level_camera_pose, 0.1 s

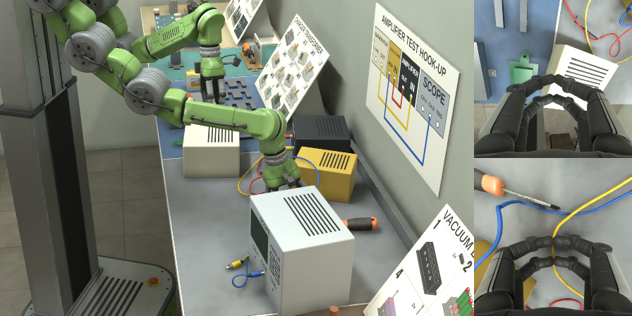R 141 994 1499, 27 96 -5, -91 24 -34, 0, tips 18 -6 130, 18 7 131, -18 7 131, -18 -6 131. L -68 859 1853, 5 98 -17, 29 -18 -94, 0, tips 18 8 143, 18 -4 144, -18 -5 143, -18 7 143. Base. Camera 1014, 0 49 87, 100 0 0
R535748625527596495409524466000t500500500i500500500m500500500r500500500 L483715713505598483529482406000t500500500i500500500m500500500r500500500 B500500500

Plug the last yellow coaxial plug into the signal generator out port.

Rt500508495i500486491m500484490r500515490 L483715713505598483529482406003t500504501i500496502m500496502r500503502
